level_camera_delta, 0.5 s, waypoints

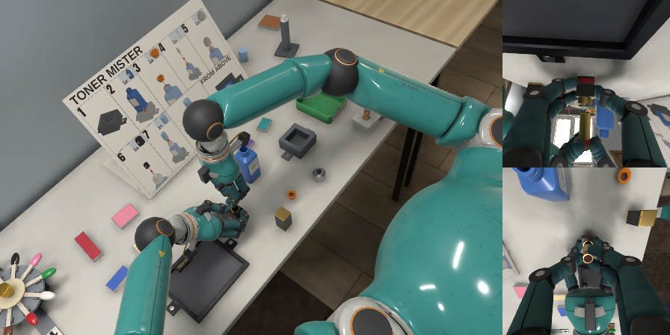R -155 770 491, 0 100 0, 76 0 -65, 5, tips 0 -12 145, 12 10 146, -12 9 146. L -158 842 483, 48 68 55, -76 1 65, 18, tips 0 17 145, 12 -19 146, -12 -19 146. Base. Camera 1665, -11 81 58, 99 14 0

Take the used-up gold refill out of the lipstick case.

R547511515500500500495t500505498i500495498m500496499 L500501500500500500485t500468482i500528487m500527487 B500500500
